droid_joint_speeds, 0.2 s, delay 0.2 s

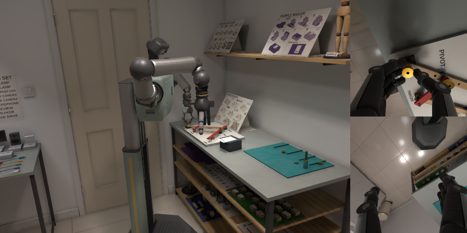R joints 163 60 -142 129 -84 33 55, 379 -347 374, 0 -1 -100, 0 100 -1, 126, tips 0 -75 145, 23 74 147, 0 74 147, -23 74 147. L joints 38 116 -96 97 -33 15 -90, 119 700 73, 0 -1 -100, 98 22 0, 20, tips 0 18 145, 23 -13 145, 0 -20 147, -23 -13 145. Torso joints 791. Base. Camera 541 -1654 800, -21 94 -27, 98 21 -5

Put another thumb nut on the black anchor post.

[0.01, -0.01, 0.01, 0.00, -0.01, 0.01, 0.00, 0.00, 0.000, 0.000, 0.000, 0.000, 0.000, 0.000, 0.000, 0.000, 0.000, 0.000, 0.000, 0.000, -0.34, 0.00, 0.16, 0.02, 0.15, 0.07, -1.80, 0.96, 0.000, 0.000, 0.000, 0.000, 0.000, 0.000, 0.000, -0.008, 0.005, 0.000, 0.000, 0.000, -0.005, 0.000, 0.000, 0.00]
